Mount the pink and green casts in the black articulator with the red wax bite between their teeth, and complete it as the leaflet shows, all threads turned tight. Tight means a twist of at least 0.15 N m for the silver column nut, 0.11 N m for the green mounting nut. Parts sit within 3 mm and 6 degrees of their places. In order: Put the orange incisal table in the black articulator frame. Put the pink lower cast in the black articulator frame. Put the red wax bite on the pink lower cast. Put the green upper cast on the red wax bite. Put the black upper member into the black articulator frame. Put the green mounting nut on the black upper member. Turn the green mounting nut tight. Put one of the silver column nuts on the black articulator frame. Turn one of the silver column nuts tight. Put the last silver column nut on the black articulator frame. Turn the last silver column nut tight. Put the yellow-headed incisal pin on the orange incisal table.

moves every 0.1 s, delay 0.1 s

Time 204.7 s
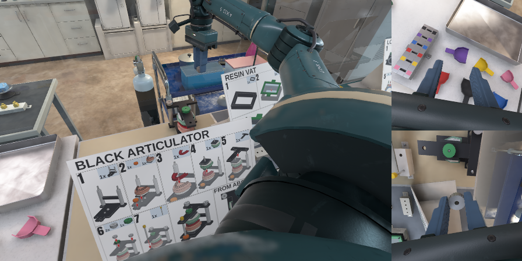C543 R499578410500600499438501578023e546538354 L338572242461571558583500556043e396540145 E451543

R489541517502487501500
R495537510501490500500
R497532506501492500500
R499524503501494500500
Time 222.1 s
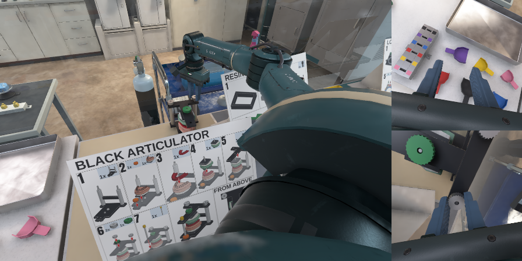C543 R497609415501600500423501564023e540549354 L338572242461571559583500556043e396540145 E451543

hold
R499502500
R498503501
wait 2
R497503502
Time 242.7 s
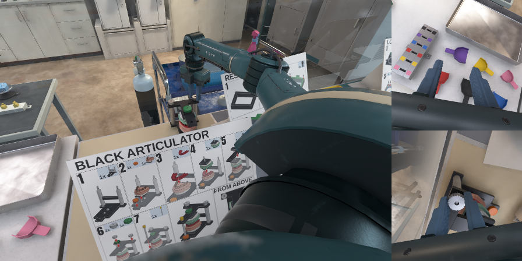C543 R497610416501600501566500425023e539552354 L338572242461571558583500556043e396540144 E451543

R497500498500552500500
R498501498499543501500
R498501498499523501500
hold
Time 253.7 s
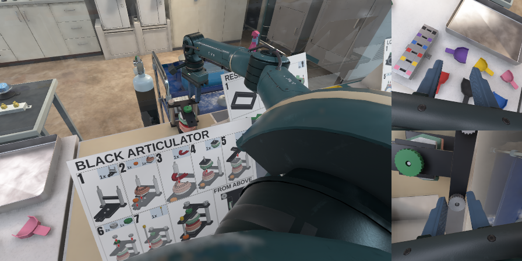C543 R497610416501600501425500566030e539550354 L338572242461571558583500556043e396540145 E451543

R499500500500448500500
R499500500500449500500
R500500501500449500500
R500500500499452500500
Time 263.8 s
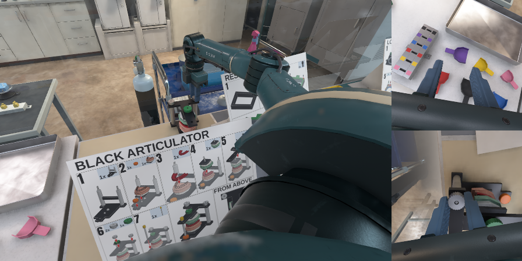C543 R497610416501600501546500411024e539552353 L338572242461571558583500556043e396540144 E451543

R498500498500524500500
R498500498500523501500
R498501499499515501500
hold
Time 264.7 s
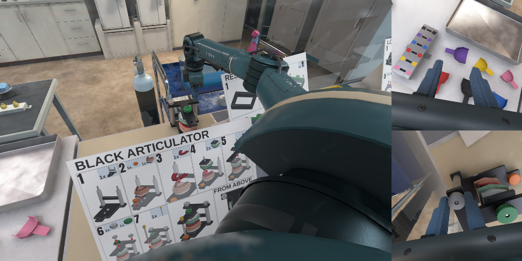C543 R497610416501600501517501401024e539552353 L338572242461571558583500556043e396540144 E451543

hold
hold
R499499499500500500510
R499499499500500500507
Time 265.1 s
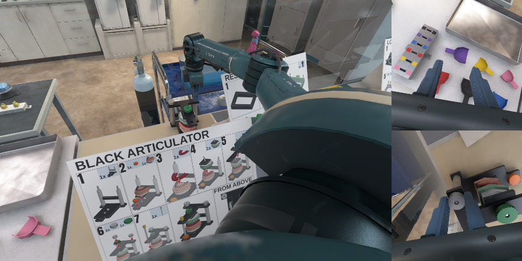C543 R497610416501600501517500402024e539552353 L338572242461571558583500556043e396540144 E451543

hold
hold
R501500501500499500500
R500501500500482500500
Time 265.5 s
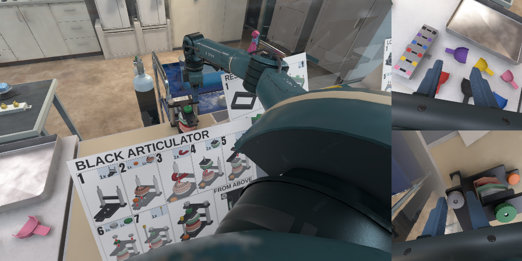C543 R497610416501600501518500402031e539552354 L338572242461571558583500556043e396540145 E451543

R499501499499460500500
R499501499499448500500
R499500499500445500500
R500500499500444500500
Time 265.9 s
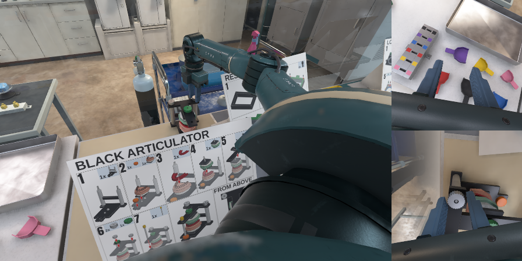C543 R497610416501600500576499435031e539552354 L338572242461571558583500556043e396540144 E451543

R501500500500445500500
R501500500500445500500
R500500500499444500500
R500500500499445500500
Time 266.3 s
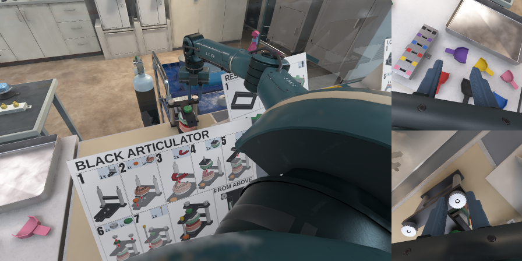C543 R497610415501600500599499512031e539552354 L338572242461571558583500556043e396540145 E451543

R500500500500445500500
R501500500500445501500
R500500500500444501500
R500500501500445500500
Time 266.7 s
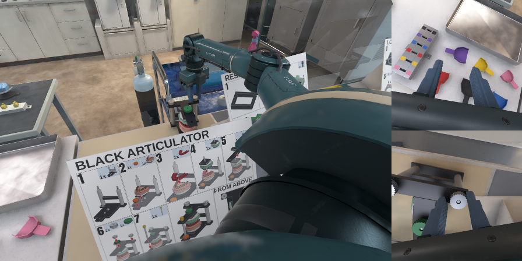C543 R497610415501600500558499581031e539551354 L338572242461571558583500556043e396540145 E451543

R500500501500445500500
R500500500500444500500
R500500501500444500500
R500500501500445500500
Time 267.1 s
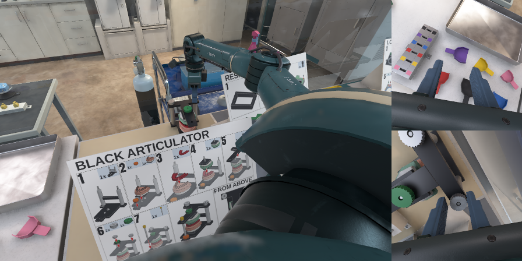C543 R497610416501600501480500598031e539551354 L338572242461571558583500556043e396540145 E451543

R500500500500445500500
R500500500500445500500
R500500500500445500500
R500500500499445500500
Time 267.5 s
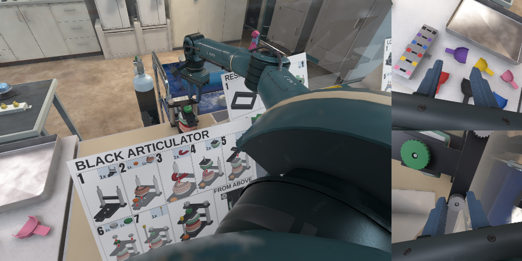C543 R497610416501600501415500552031e539551354 L338572242461571558583500556043e396540145 E451543

R500500500499445500500
R499500500500445500500
R499500500500446500500
R500500500500463500500
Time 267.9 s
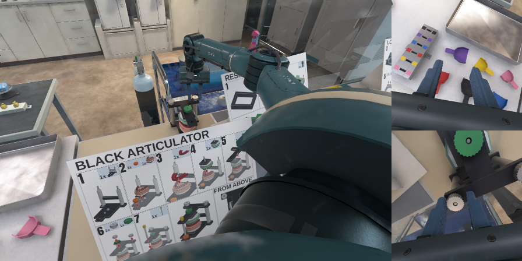C543 R497610416501600500404501474031e539550354 L338572242461571558583500556043e396540145 E451543

R500500500500485500500
hold
R500500500500500500491
hold
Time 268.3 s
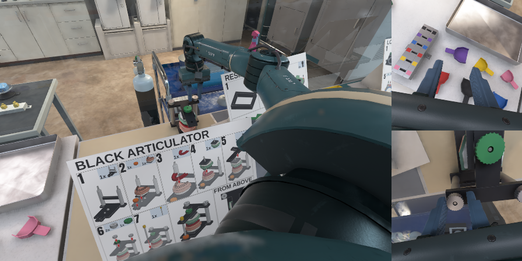C543 R497610416501600500408501461027e539550354 L338572242461571558583500556043e396540145 E451543

R499500500500500500492
hold
R498500499500500500491
R498500499500505500500
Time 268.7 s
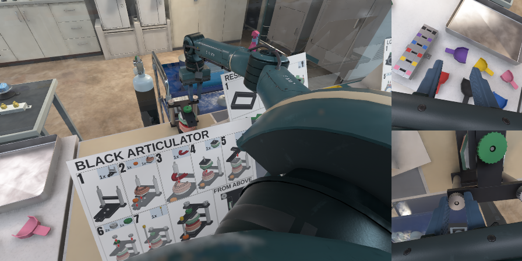C543 R497610416501600500408501461023e539550354 L338572242461571558583500556043e396540145 E451543

R498500499500511500500
R498500499500514500500
R498500499500515500500
R498500499500511501500
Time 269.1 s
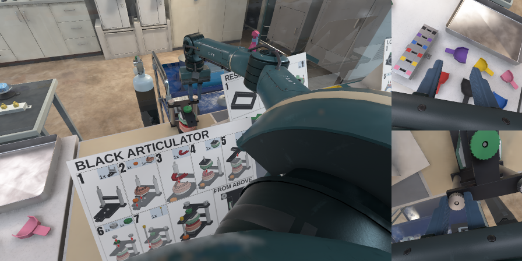C543 R497610416502600500403502478023e539550354 L338572242461571558583500556043e396540144 E451543

hold
hold
R498500500500501500514
hold
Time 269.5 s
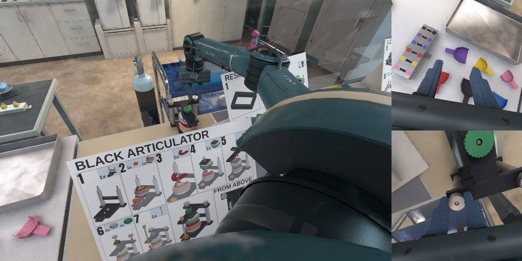C543 R497610416501600501402501481027e539550354 L338572242461571558583500556043e396540145 E451543

hold
hold
hold
R500499499
R500498499
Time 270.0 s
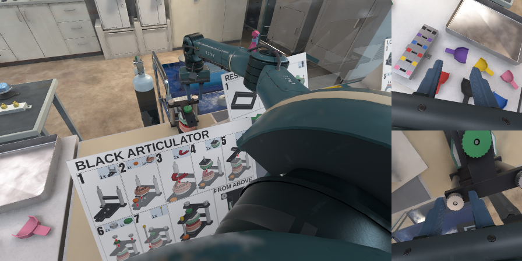C543 R497610416501600501402501482037e539550354 L338572242461571558583500556043e396540145 E451543

R500498500
hold
hold
R500488500500501500503
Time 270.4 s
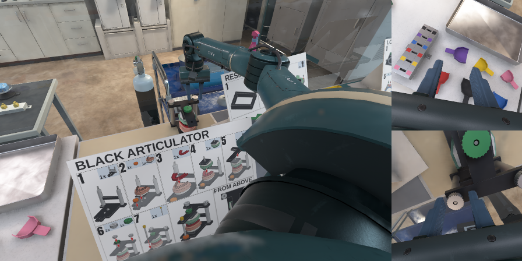C543 R497610416501600501402501482037e539550354 L338572242461571558583500556043e396540145 E451543

R500477499499502500500
R499470495497506500500
R498471488494511500500
R498476480493515500500
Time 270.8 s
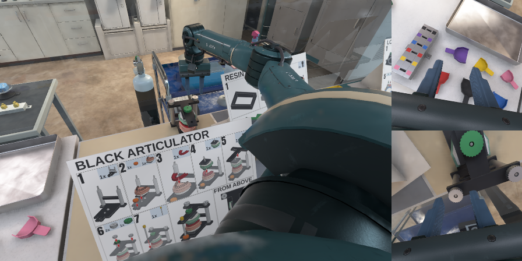C543 R496600414501600498401501489040e539546354 L338572242461571558583500556043e396540145 E451543

R497482473492517500500
R497488470492517500500
R496493469492517501500
R496497470491517501500
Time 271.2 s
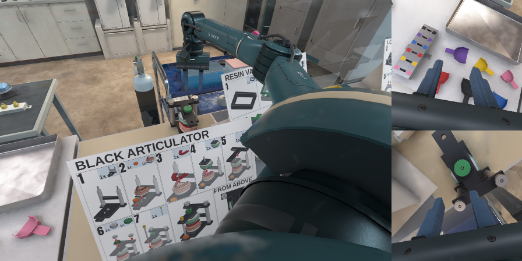C543 R495593403499599487401501513040e546545353 L338572242461571558583500556043e396540145 E451543

R497498471491517502500
R498499471492517503500
R499499472493517503500
R502499473493517503500
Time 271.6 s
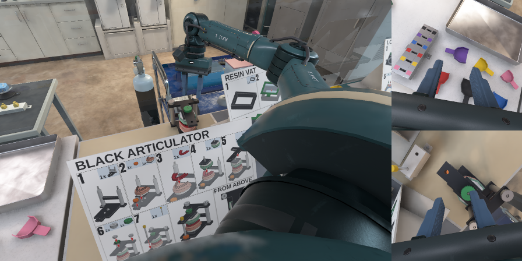C543 R494592390491597477408501538040e555546351 L338572242461571558583500556043e396540144 E451543

R504499474492517504500
R508499476493518505500
R510499478494518505500
R513499479494517506500
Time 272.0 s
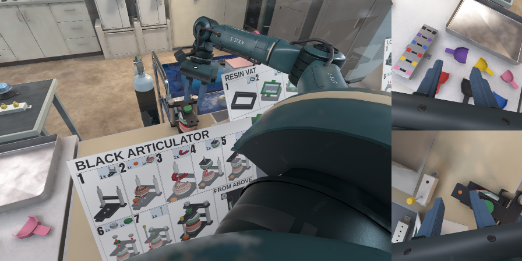C543 R497592379479593471421501561040e568544346 L338572242461571559583500556043e396540144 E451543

R515499481494517506500
R517499484494517506500
R519499485495517506500
R520499487496517506500
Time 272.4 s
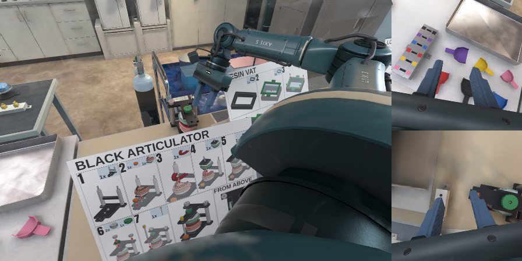C543 R504592371463588471439500579040e583537337 L338572242461571559583500556043e396540145 E451543

R521500488496517507500e528483472
R522503489496516507500e526484470
R522507489497516507500e524485469
R521513490498517507500
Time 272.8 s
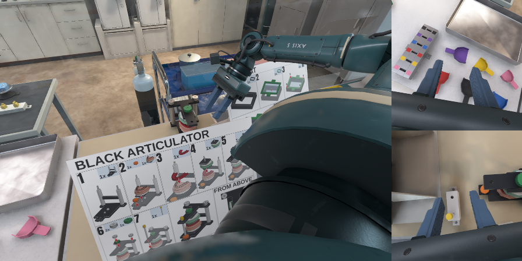C543 R513592366448582477461500592040e594530324 L338572242461571559583500556043e396540145 E451543

R518517492498517507500
R514521494498514506500
R508522497499512505500
R504520500500509504500
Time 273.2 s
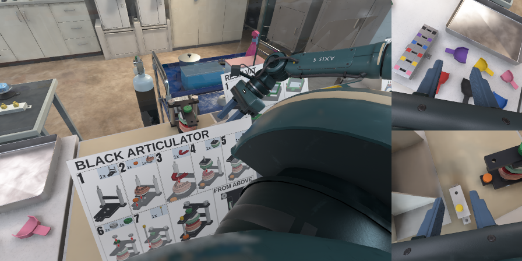C543 R519600362436576488483501599040e599527316 L338572242461571559583500556043e396540145 E451543

R502515501500507503500
R501508500
hold
R500500500500500500500
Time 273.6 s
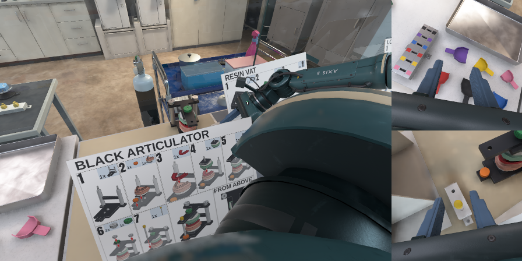C543 R520605362432573494491500600040e599528316 L338572242461571558583500556043e396540145 E451543

hold
R500502500
R499508499
R498515499
R497517499
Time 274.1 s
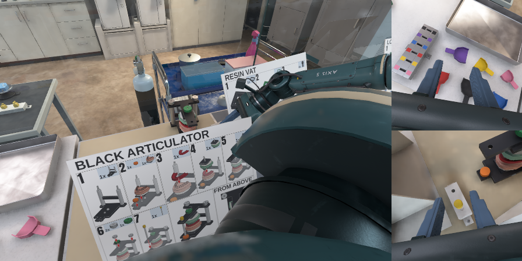C543 R520608362432573494491500600040e599529317 L338572242461571558583500556043e396540145 E451543

R497516499
R498513500
R498509500
R499504500
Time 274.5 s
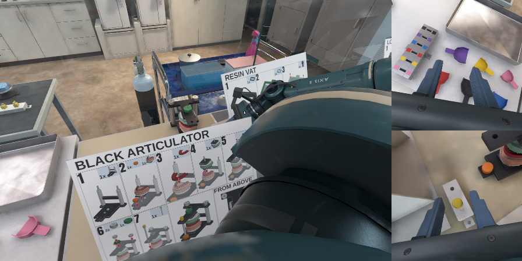C543 R519614362432573494491500600040e597531320 L338572242461571558583500556043e396540145 E451543

hold
hold
R500500500500500500460
hold
hold
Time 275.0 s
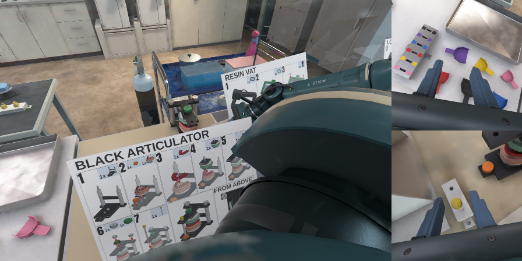C543 R519615362432573494491500600035e597531320 L338572242461571558583500556043e396540145 E451543

hold
hold
hold
hold
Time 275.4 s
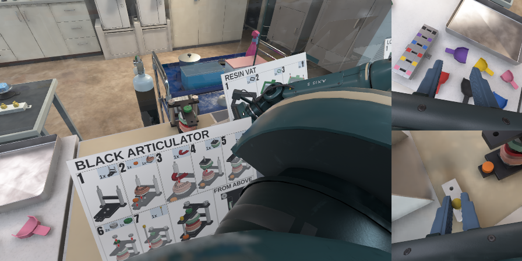C543 R518615362432573494491500600013e597531320 L338572242461571558583500556043e396540145 E451543

hold
R500489500
R500477500
R499466502
R496460506
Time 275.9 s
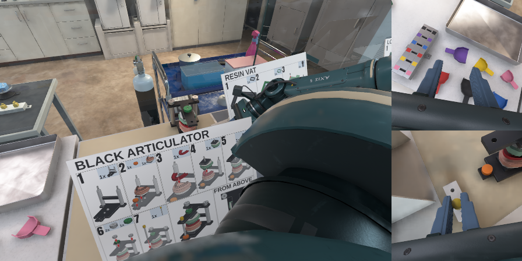C543 R518608362432573494491500600013e599528317 L338572242461571558583500556043e396540145 E451543

R490460519
R485464528500503501500e495505510
R486465524500509501500
R489465515500515501500
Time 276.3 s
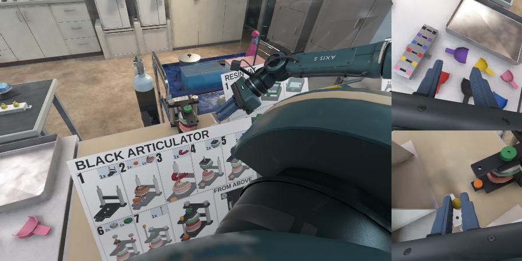C543 R514592370432573496495500600013e598528318 L338572242461571558583500556043e396540144 E451543

R484476510500518500500
R474488511501518500500
R470496512500517500500
R472499512500516501500
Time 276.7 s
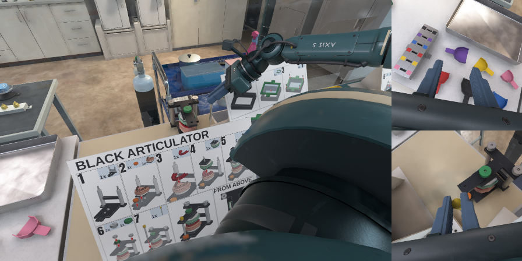C543 R506583375434574514520500598013e596523321 L338572242461571558583500556043e396540145 E451543

R476499510500513501500
R479499507500511501500
R483500506500508500500
R487500505500506500500
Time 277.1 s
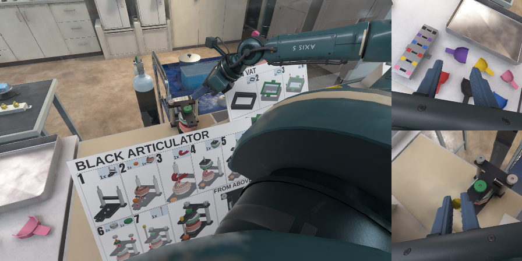C543 R496583379437573526538500593013e591524327 L338572242461571558583500556043e396540145 E451543

R493500503
R498500501
hold
hold
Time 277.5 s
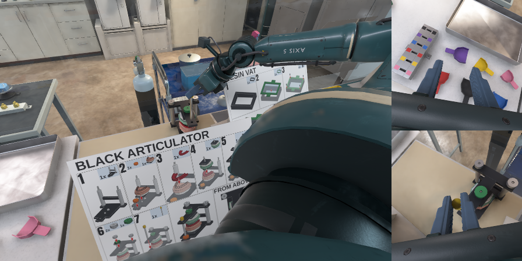C543 R493583380438573528541500591013e590525328 L338572242461571558583500556043e396540145 E451543

R500501500
R500503501
R500505502
R501506502
R501505501500501500500
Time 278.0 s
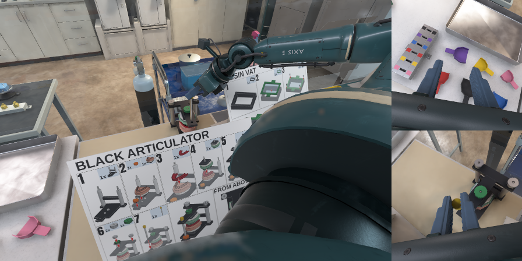C543 R493585381438573528541500591013e589525329 L338572242461571558583500556043e396540144 E451543

R500505500
R500505499
R500505500
R500504500
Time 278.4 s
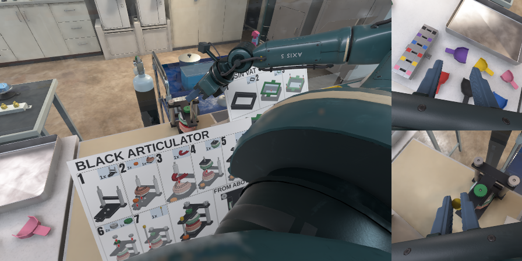C543 R493587381438573529542500591013e589525329 L338572242461571558583500556043e396540145 E451543

R500504500
R500505500
R500505500
R500505500
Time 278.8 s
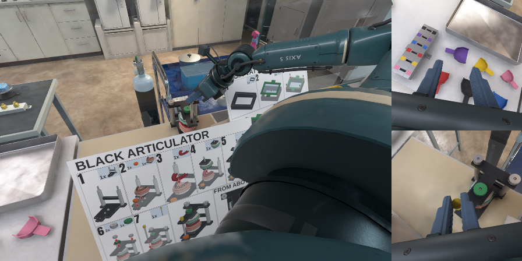C543 R493589381438573529542500591013e589526329 L338572242461571558583500556043e396540145 E451543

R500505500
hold
hold
hold
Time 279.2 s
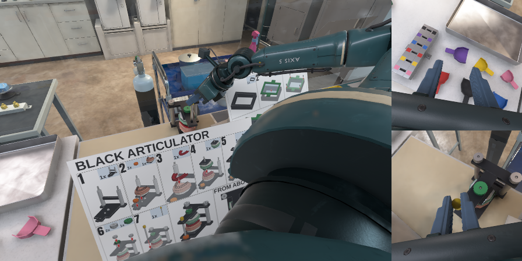C543 R493591381438573529542500591013e589526330 L338572242461571558583500556043e396540144 E451543

R500507500
R500516500
R500521500
R500522500
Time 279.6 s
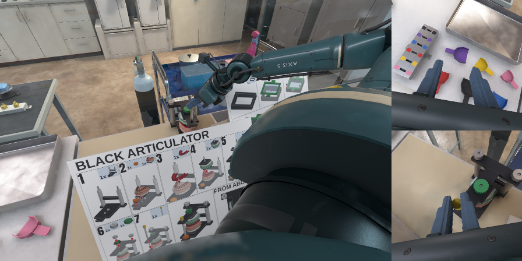C543 R493596381438573529542500591013e588527331 L338572242461571558583500556043e396540144 E451543

R500523499
R500522500
R501520500
R501516500
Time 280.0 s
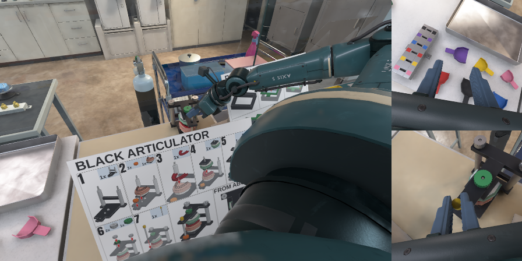C543 R493606381438573529542500591013e586531333 L338572242461571558583500556043e396540144 E451543

R501509500
hold
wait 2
R500500500
R500502500
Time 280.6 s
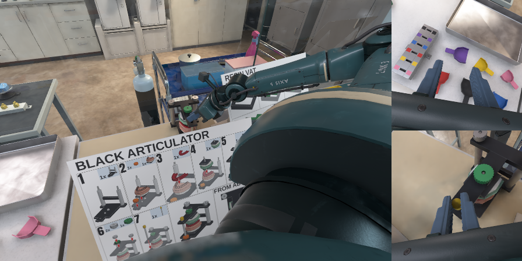C543 R493608381438573529542500591013e585532334 L338572242461571558583500556043e396540144 E451543

R500504500
R500505500
R500505500
R500504500
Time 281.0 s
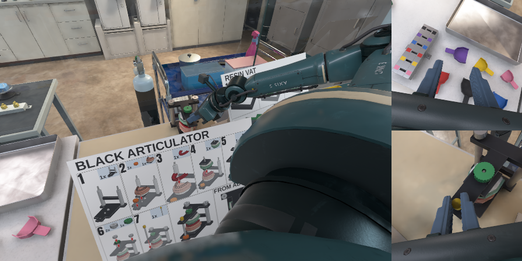C543 R493610381438573529542500591013e585532335 L338572242461571558583500556043e396540145 E451543

R500500500
hold
hold
hold
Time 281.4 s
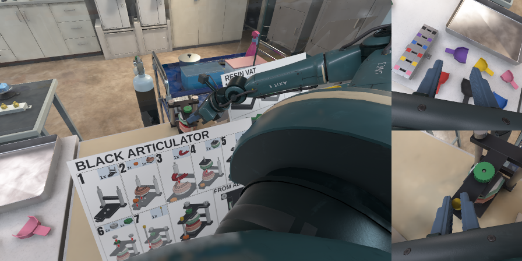C543 R493610381438573529542500591013e585532335 L338572242461571558583500556043e396540145 E451543

hold
hold
R500500500500500500514
hold
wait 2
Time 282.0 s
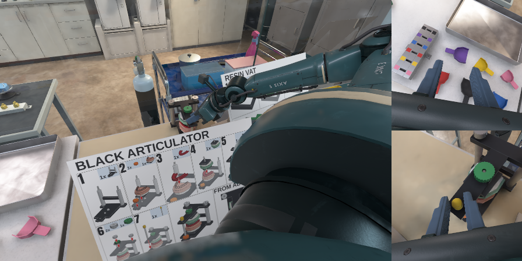C543 R493610381438573529542500591027e585532335 L338572242461571558583500556043e396540144 E451543

hold
R500498500
R500497500
hold
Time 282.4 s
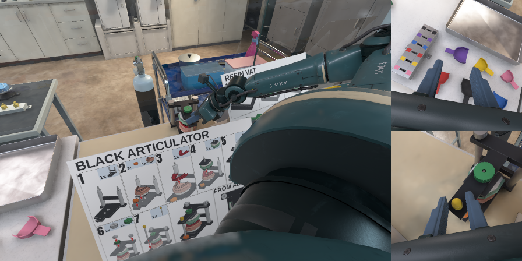C543 R493609381438573529542500591027e585532334 L338572242461571558583500556043e396540145 E451543

hold
R500498500499500500540
R500489500499500500540
R500477500500500500540
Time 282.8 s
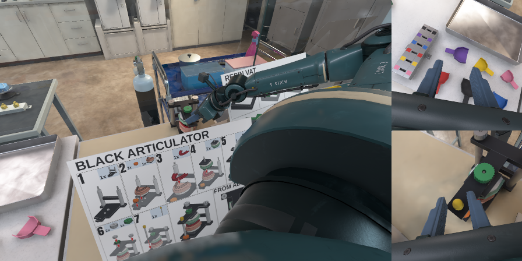C543 R493607381438573528542501591041e586531334 L338572242461571558583500556043e396540144 E451543

R501465499500500500539
R503456499
R507451497
R513450494
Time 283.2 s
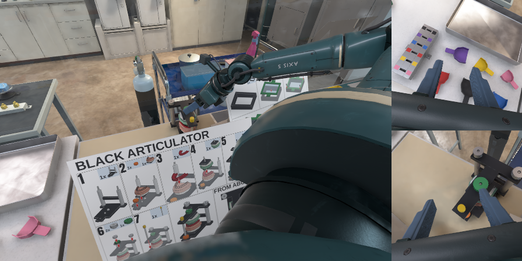C543 R495589380438573528542500591077e589524328 L338572242461571558583500556043e396540144 E451543

R521456489
R528466486
R528480487
R524491489
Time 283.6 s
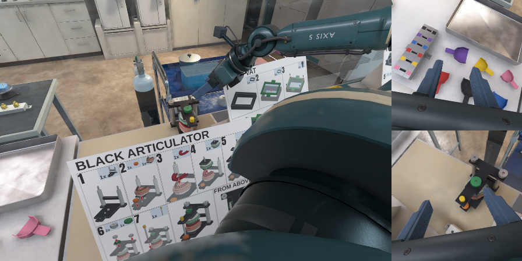C543 R505574376438573529542500591080e596515315 L338572242461571559583500556043e396540145 E451543

R513498494
R504500499
hold
R500500500
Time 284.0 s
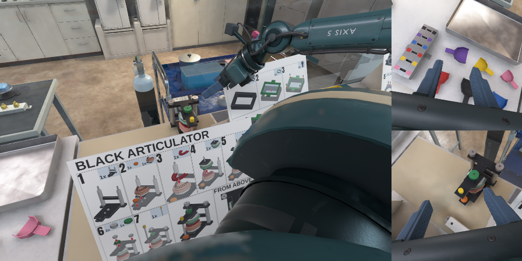C543 R509574374438573528542501591080e598514311 L338572242461571558583500556043e396540144 E451543

hold
hold
hold
hold
